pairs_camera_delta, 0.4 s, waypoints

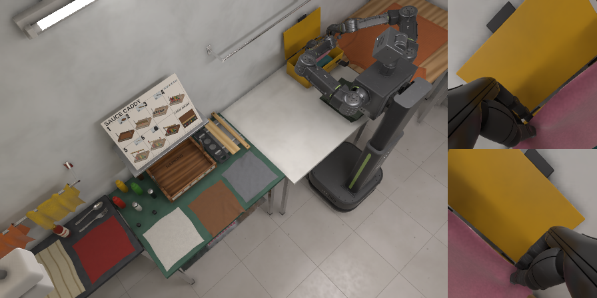R 675 -722 2133, -1 35 94, -65 -72 26, 1, tips 12 32 106, 14 45 106, 4 45 106, -11 40 103, -23 40 92. L 548 -622 2094, -1 35 94, 64 72 -26, 0, tips 13 -28 105, 18 -42 106, 2 -38 106, -10 -38 103, -23 -40 92. Base. Camera 1821, -10 -48 -87

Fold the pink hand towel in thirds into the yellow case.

R: position x=+19 y=+28 z=+6 rotation rx=-0.9 ry=+0.7 rz=-0.2 grip=-1 thumb thumb_x=+3 thumb_y=+27 thumb_z=-12 index index_x=+2 index_y=-14 index_z=-6 middle middle_x=+0 middle_y=-6 middle_z=-3 ring ring_x=+0 ring_y=-1 ring_z=-1 little little_x=+0 little_y=+0 little_z=+0 | L: position x=+18 y=+28 z=+6 rotation rx=-0.9 ry=+0.9 rz=-0.4 thumb thumb_x=+3 thumb_y=-24 thumb_z=-9 index index_x=-2 index_y=+15 index_z=-7 middle middle_x=+2 middle_y=+5 middle_z=-4 ring ring_x=-1 ring_y=+0 ring_z=-1 little little_x=+0 little_y=-1 little_z=+0 | base forward=+0 left=+0 turn_left=+0.0
